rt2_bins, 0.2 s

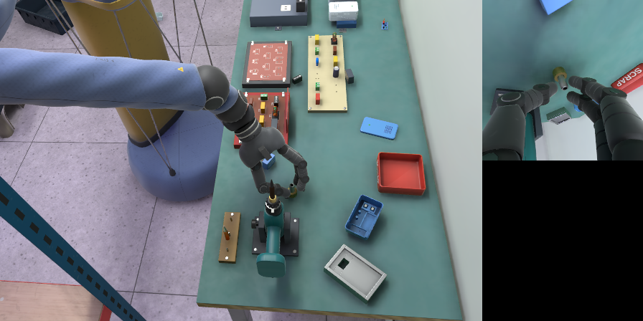R 822 -320 825, 57 2 -82, 44 83 33, 17, tips 0 -20 176, 15 19 178, -15 19 178. Base. Camera 1122 -799 1712, -41 43 -80, 81 57 -10

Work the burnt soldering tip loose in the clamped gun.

0 128 128 135 128 128 128 227 128 128 128 128 128 128 128 128 128 128 128 128
